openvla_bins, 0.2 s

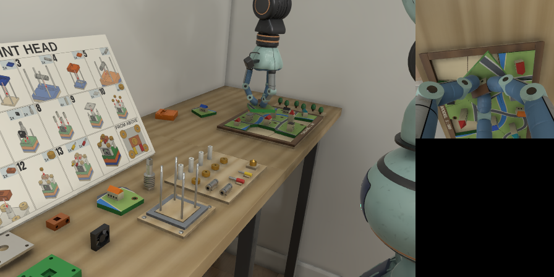R 144 -103 1059, -7 93 36, -42 -36 83, 13, tips 0 -16 146, 11 6 146, -13 7 146. Base. Camera 380, 7 -93 -36

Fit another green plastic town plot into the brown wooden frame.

148 133 121 124 183 150 0 128 128 128 128 128 128 128 128 128 128 128 128
